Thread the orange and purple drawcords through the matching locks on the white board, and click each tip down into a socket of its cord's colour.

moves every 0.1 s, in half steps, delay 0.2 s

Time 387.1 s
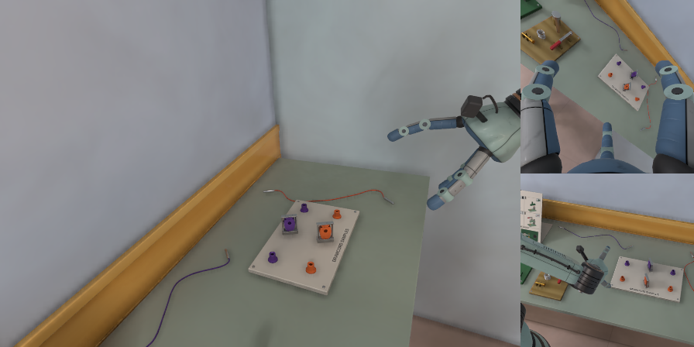C528 R565570377429568520523495597142t500418647i571541647m429541647e591486291

hold
B502498500
B507494500
B513488500
B520481500
B526476500
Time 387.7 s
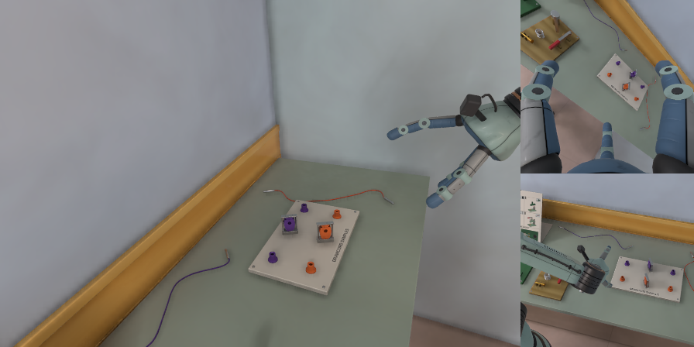C528 R565570380429568521523495597142t500418647i571541647m429541647e591486294

B530472500
B533469500
B536466500
B537466500
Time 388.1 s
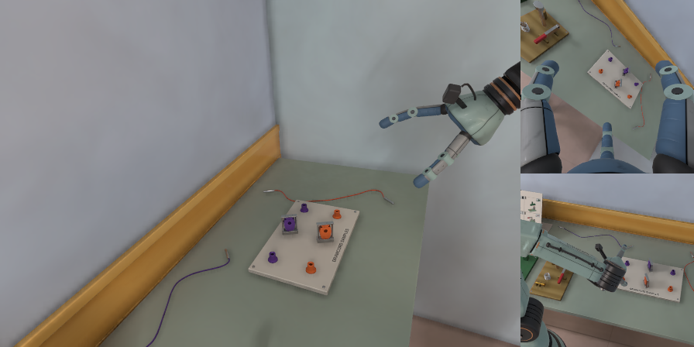C528 R567570398429568521523495597142t500418647i571541647m429541647e593486312

B537465500
B536467500
B533469501
B529473501
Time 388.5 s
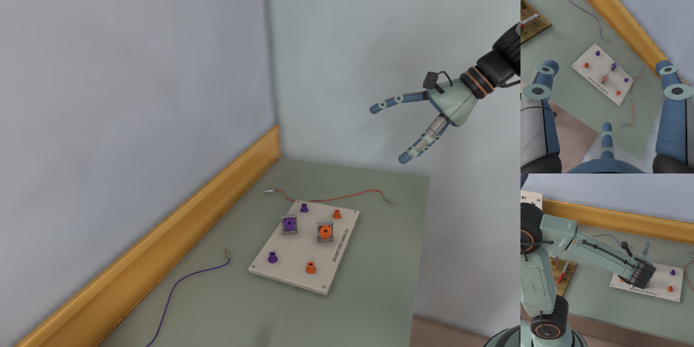C528 R569570421429568520523495597142t500418647i571541647m429541647e595486334

B524478500
B518484500
B511489500
B505495500
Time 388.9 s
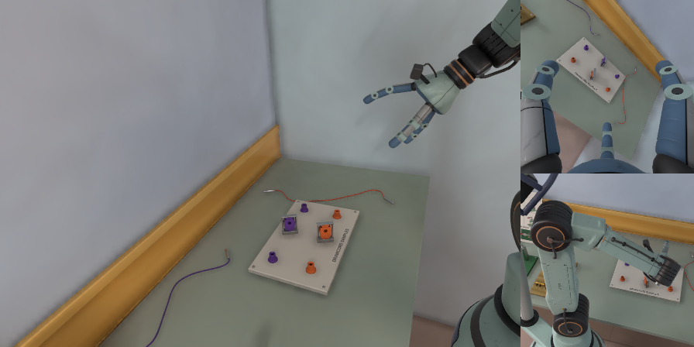C528 R570570436429568520523495597142t500418647i571541647m429541647e596486349

hold
hold
hold
hold
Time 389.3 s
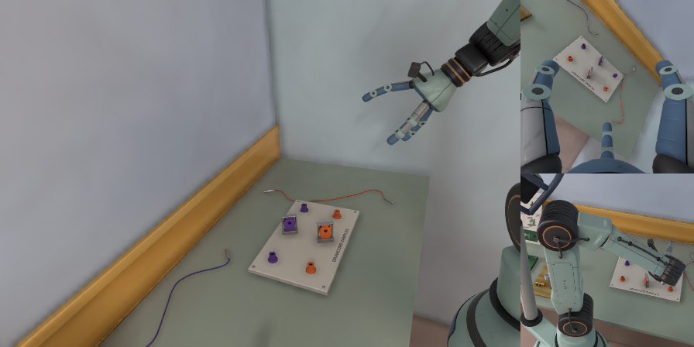C528 R570570437429568520523495597142t500418647i571541647m429541647e596486350

hold
hold
hold
hold
hold
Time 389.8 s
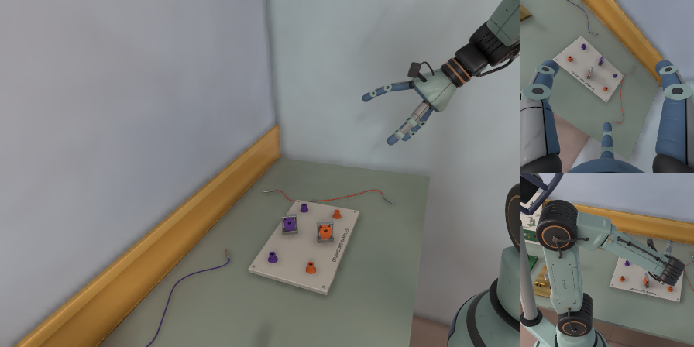C528 R570570437429568520523495597142t500418647i571541647m429541647e596486350

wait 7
R509514513489504496500t500509500i492495500m508495500
R518530527478510490500t500512500i490494500m510494500
R525546544470516484500t500511500i490495500m510495500
R533558552465522479500t500508499i491495499m509495499
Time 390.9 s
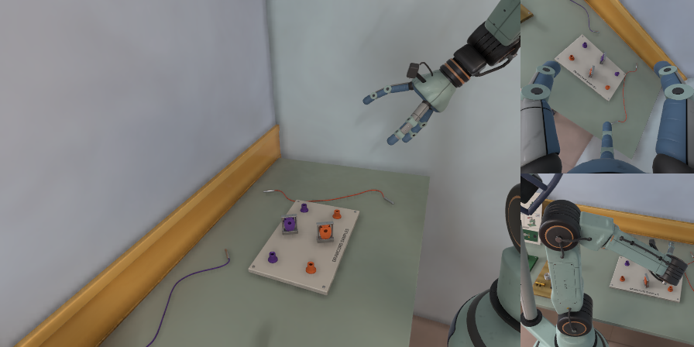C528 R572574440432572517527502596132t500426647i564537647m436537647e598486356

R536564556465524477500t500506500i491495500m509495500
R536566558469526476500t500505500i491494500m509494500
R535568560472526473500t500506500i490494500m510494500
R533570561476526472500t500507500i490494500m510494500
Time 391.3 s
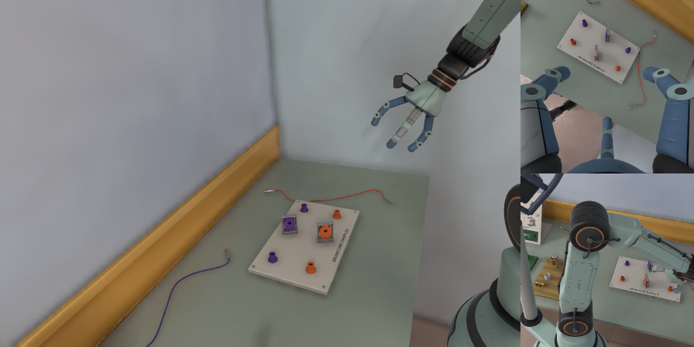C528 R580588452448585506545521587110t500435647i553531647m447531647e600489375

R533574563478528472500t500508500i490495500m510495500
R534574565482528473500t500508500i490494498m510494498
R532578565488528472500t500508500i490494495m510494495
R527580564490528473500t500508500i490494491m510494491
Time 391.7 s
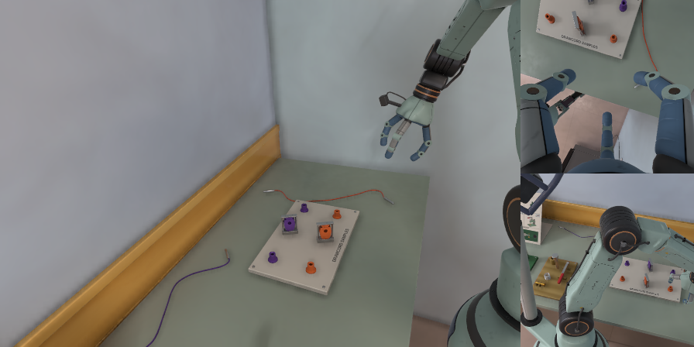C528 R588604465467594499565524572086t500444647i541524647m459524647e601497395

R523582561493528475500t500509500i488493488m512493488
R521586561497526474500t500511495i490494491m510494491
R518588558501524475500t500512491i491495494m509495494
R513590552502522479500t500512488i492495498m508495498
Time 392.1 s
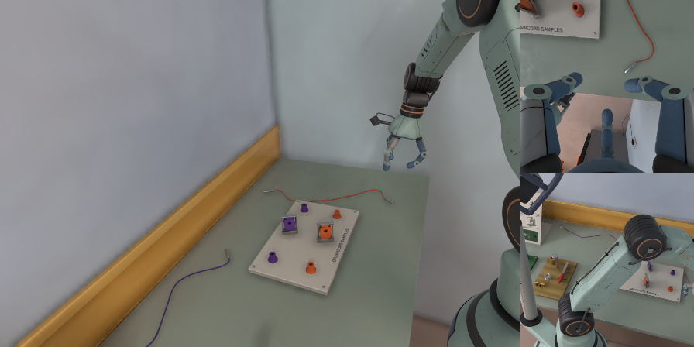C528 R594623479486599497582513555056t500455646i527516635m473516635e600509412

R508588541503518485500t500513490i490494499m510494499
R506576529504512489500t500510494i495497500m505497500
R503554516505506493500t500507498i495498500m505498500
R501536504t500505500i497499500m503499500
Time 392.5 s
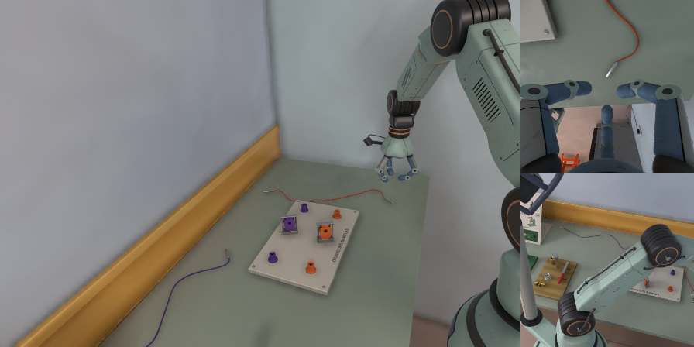C528 R597642489499600499590502544031t500471633i518510633m482510633e597522424

R500520500t500504500
R500508500500500500500t500504500
R500502500t500503499i498499499m502499499
R500502500t500507497i493496495m507496495
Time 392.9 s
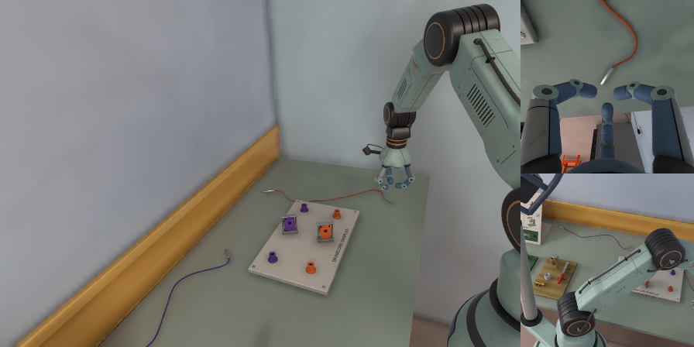C528 R597647490500600500590500543023t500477633i515509633m485509633e597525427

Rt500503499i498498499m502498499
Rt500506497i493496495m507496495
Rt500501502i504502503m496502503
hold
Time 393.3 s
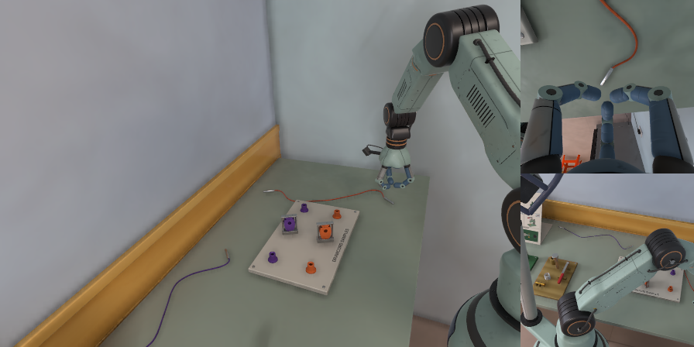C528 R597647490500600500590500543013t500482631i511506630m489506630e597525427

R500504500t500499502
R497520505
R494536511500502500500
R493540514
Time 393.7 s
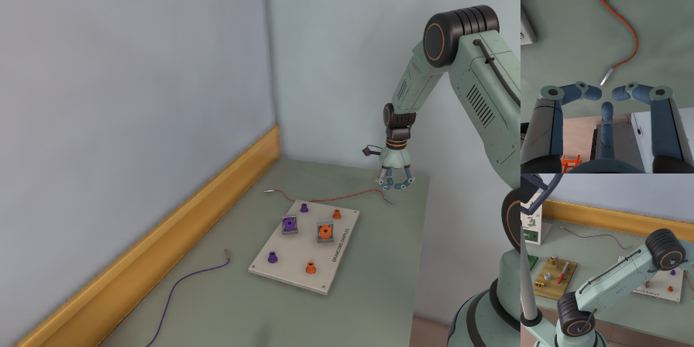C528 R597649490500600500590500543018t500483633i515508633m485508633e597526428

R494538509
R497522505
hold
R500500500
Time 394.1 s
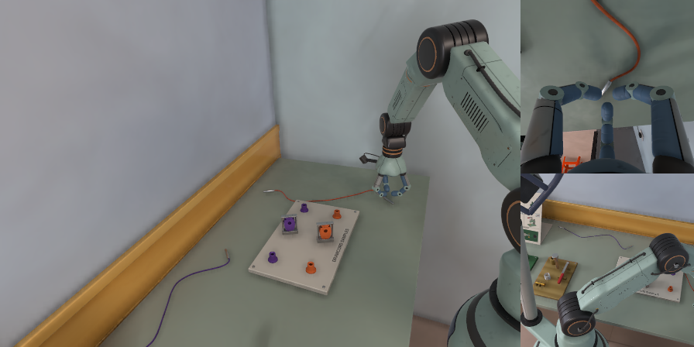C528 R595657492500600500591500542019t500483632i515509633m485509633e596532431

hold
R500502500
R500516500
R500528500
R500528500
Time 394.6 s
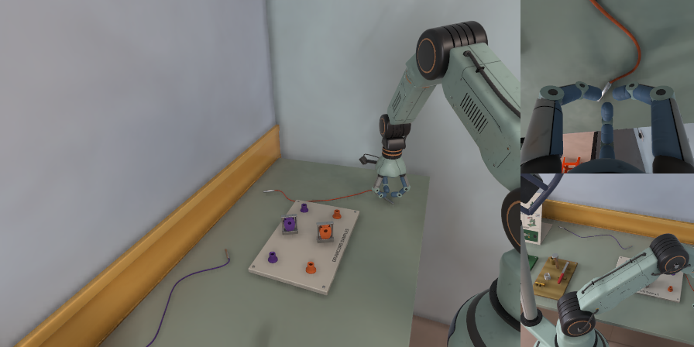C528 R595658492500600500591500542019t500483632i515509633m485509633e596533432

R500520500
R500510500
hold
hold
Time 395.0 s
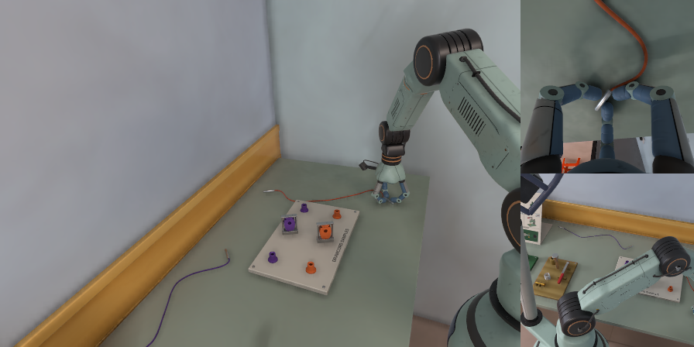C528 R595662492500600500591500542018t500483632i515508633m485508632e596536433

Rt500505500i496498500m504498500
hold
Rt500505500i496497500m504498500
Rt500499500i500499500m501500500
Rt500501499i498498498m502498498
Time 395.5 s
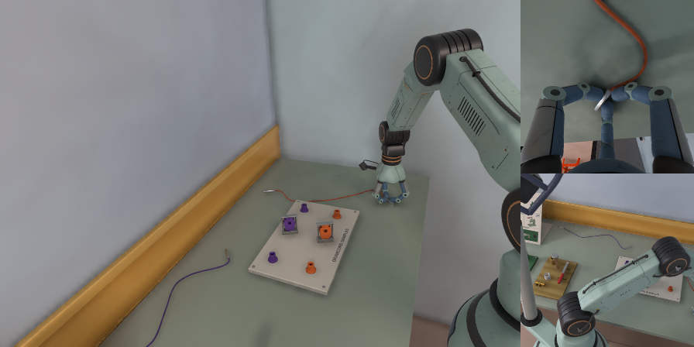C528 R595662492500600500591500542012t500486632i512507633m488507632e596536433

Rt500503497i496497496m504497496
R500502500
Ri496497498m504498498
Rt500503499
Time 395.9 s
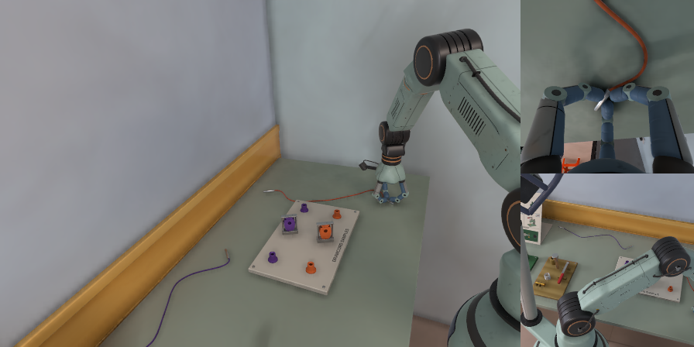C528 R595662492500600500591500542009t500487632i510506631m490506631e596536434

hold
Ri498498498
hold
hold
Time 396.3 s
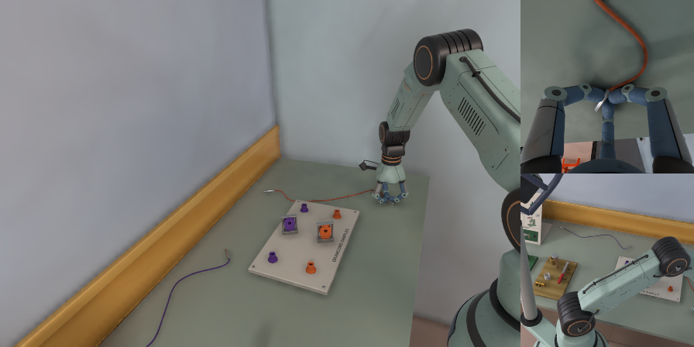C528 R595662492500600500591500542007t500487632i509506631m492506631e596536434

R500490500500496498500t500507496i492494494m507494494
R498476498500488498500t500513491i485490486m514490487
R489460486502472500500t500517487i481488481m518487481
R477448470504456501500t500515489i484488482m516488483
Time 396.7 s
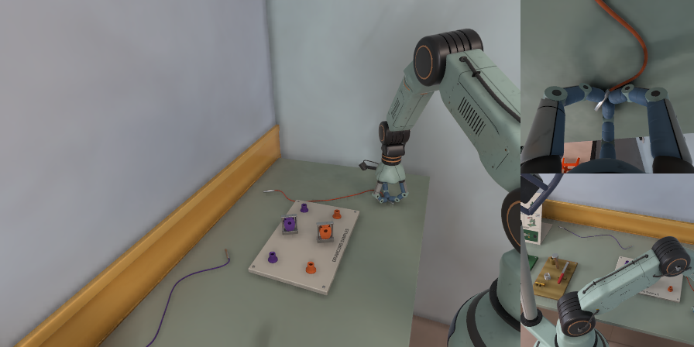C528 R595661492501600500590500544005t500488631i507506630m493507630e596534433

R463450450505442503500t500516490i483487483m516487483
R454458434507434503500t500515491i484488484m515487485
R446466425508432500500t500514491
R443472422508434500500t500513491i486488485m514488485
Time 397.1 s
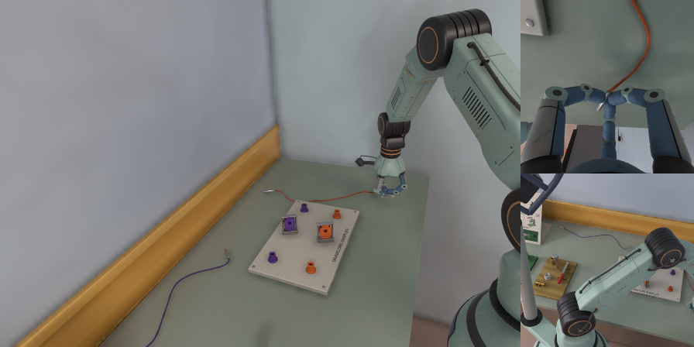C528 R589651484498600503568498573004t500489630i506507631m495507630e593521423

R443476420508432500500t500511492i487489487m512489487
R443476422510432498500t500510494i489490489m510490489
R441474420511432496500t500509494i490491490m509491490
R443476420511434496500t500509495i491491491m508491491
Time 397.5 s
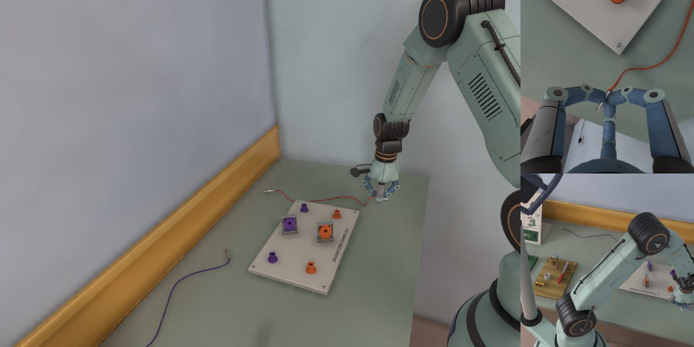C528 R577645467495599510523491597004t500489631i506507631m495507631e587509410

R443476422509434496500
R442476424509434496500t500508495i492492491m508491492
R439476423511432494500m507492492
R438478427511432492500i492492492
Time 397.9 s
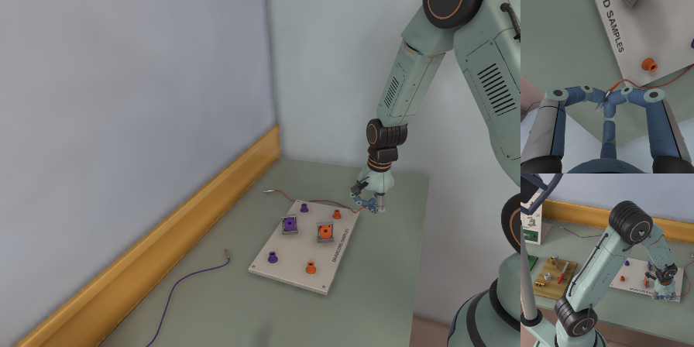C528 R565639449492598516472483594004t500489631i506507631m495507631e583501397

R437480431509434492500
R435482440505434493500
R428488456498434490500
R426496476491438486500
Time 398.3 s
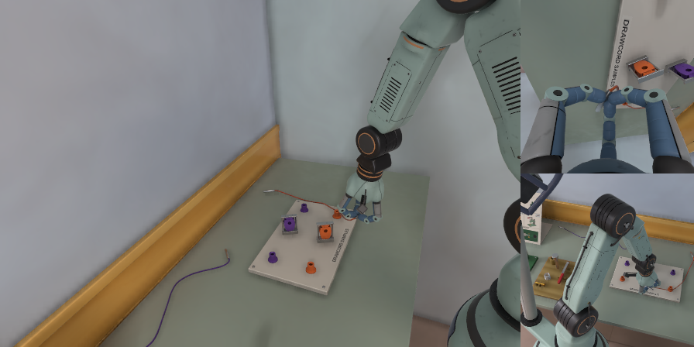C528 R551634433489598519428479566004t500489631i506507631m495507631e581496386

R429506504483444479500
R439516523479454478500
R460520523483466485500
R484518511491476494500
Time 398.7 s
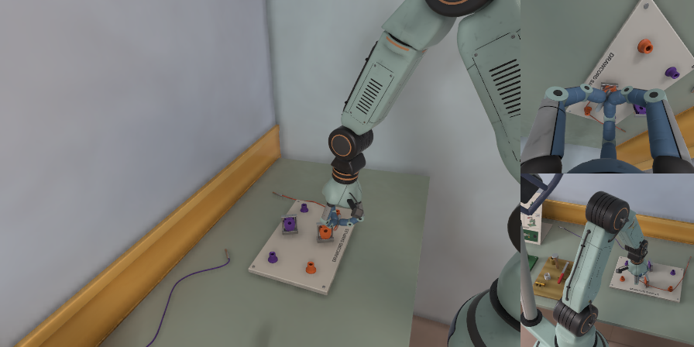C528 R536634430496600507404494528004t500489631i506507631m495507631e571502391

R496510503
R498504500500496500500
hold
hold
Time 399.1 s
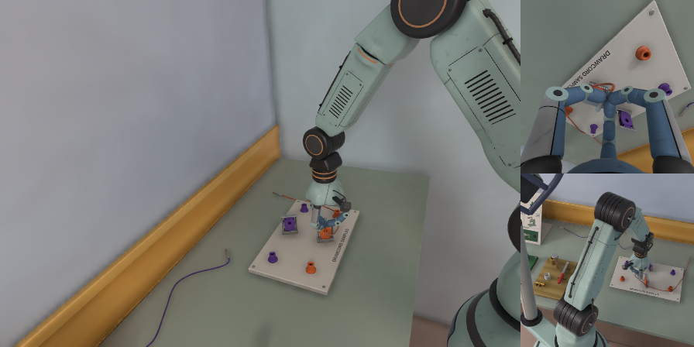C528 R532637432500600500401500513004t500489631i506507631m495507631e568505394

hold
hold
Rt500500501i499500500m491505505
Rt500501500m491505500
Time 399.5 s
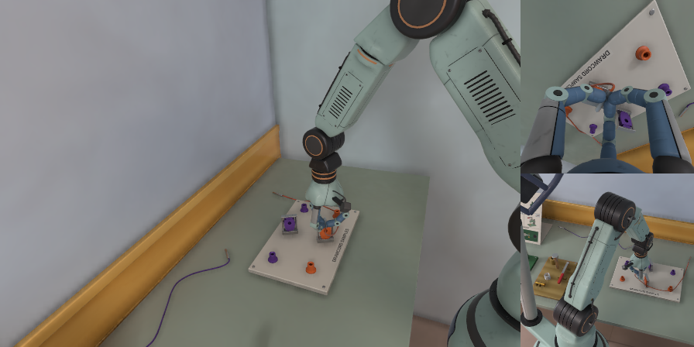C528 R532637432500600500401500513004t500489631i506507631m495507631e568505394

Rt500500499i500499500m488507504
Rt500500499i500499499m484510508
Rm484510507
Rm483510506
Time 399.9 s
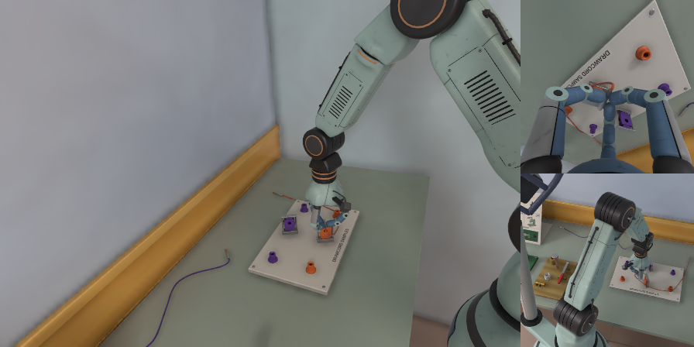C528 R532637432500600500401500513013t500488631i506508632m483514635e568505394

Rm481510504
Rm481509503
Rm480510501
Rm480510499
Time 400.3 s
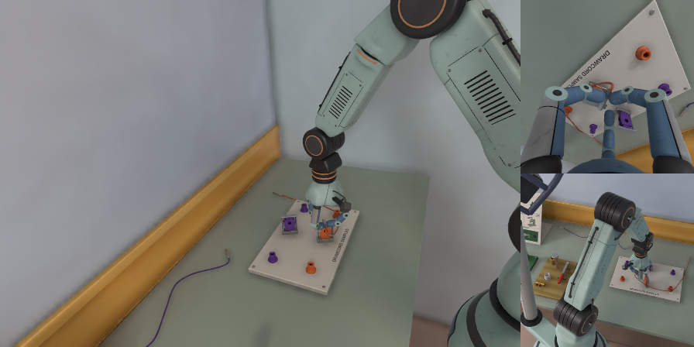C528 R532637432500600500401500513030t500488631i506508631m461526642e568505394

Rt500501500m480511497
Rm482510496
Rm486508497
Rm490506498
